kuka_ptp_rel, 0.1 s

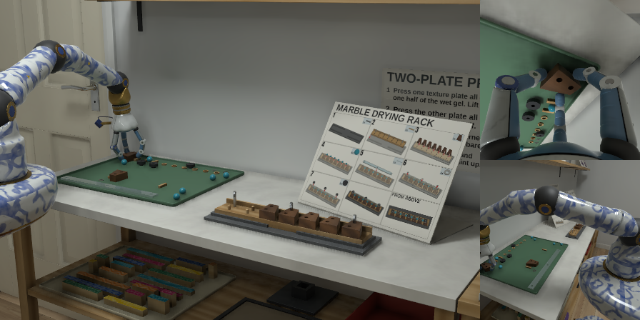R joints -26 68 -26 54 24 57 10, 689 150 24, 11 -4 -99, 99 -11 11, 48, tips 0 -32 147, 28 16 146, -28 16 147. Torso joints 533. Base. Camera -947 -1415 597, 80 54 -26, 56 -83 -1

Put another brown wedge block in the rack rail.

GRIP(47.2)
SET_index({index_x -1.0, index_y -0.5, index_z 0.0})
SET_middle({middle_x 1.4, middle_y -0.1, middle_z 0.1})
